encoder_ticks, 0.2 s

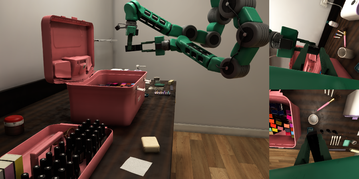R joints -24 21 69 27 120 147 -53, 542 -2 1021, 7 2 -100, 29 -96 0, 24. L joints -48 -36 50 97 99 60 -47, 471 -33 1041, 99 -5 -9, -10 -3 -99, 35. Torso joints 341. Base. Camera 248 1418 1086, 17 -96 -21, -98 -18 1
1780,2283,2835,2350,3419,3717,1446,24,1501,1639,2617,3150,3179,2735,1518,35,341,0,0,2048

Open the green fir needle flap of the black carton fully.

1781,2283,2835,2349,3419,3717,1445,22,1497,1610,2616,3179,3173,2740,1522,34,341,0,0,2048
